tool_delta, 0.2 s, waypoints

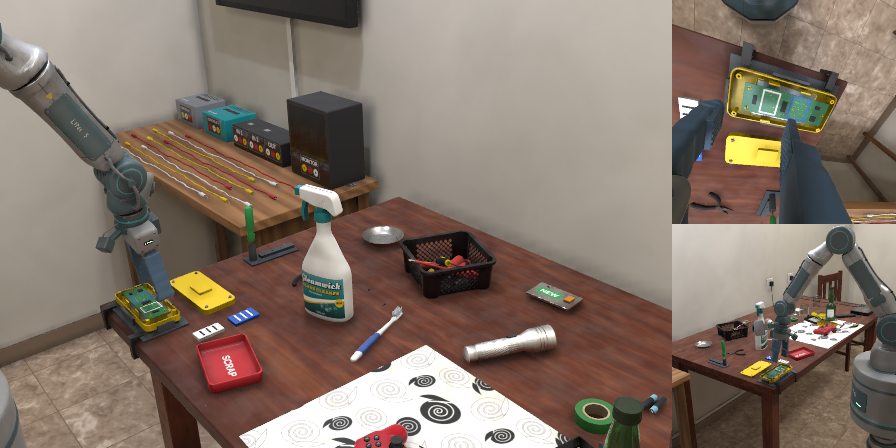R -414 694 1279, 0 98 20, -60 -16 78, 70. Base. Camera 780, -2 42 91, 100 5 0

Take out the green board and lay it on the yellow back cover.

R509505513499501500500 B500500500
